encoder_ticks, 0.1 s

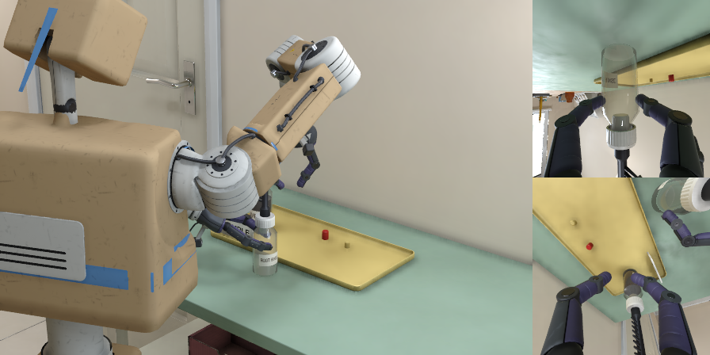R joints 127 27 -127 81 -63 30 23, 508 -265 153, 16 12 -98, -54 84 1, 28, tips 0 -23 146, 0 22 147. L joints 75 -7 -96 85 -18 -25 -7, 372 -247 75, 27 -84 -47, 95 31 0, 43, tips 0 29 145, 0 -31 146. Torso joints 416. Base. Camera -1236 -714 838, 90 26 -35, 28 -96 0
3497,2350,608,2970,1334,2386,2310,28,0,-23,146,0,22,147,2904,1963,955,3010,1844,1762,1972,43,0,29,145,0,-31,146,416,0,0,2048

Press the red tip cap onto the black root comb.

3390,2353,610,2866,1354,2340,2251,28,0,-23,146,0,22,147,2902,1963,953,3009,1846,1762,1970,29,0,1,135,0,9,130,416,0,0,2048
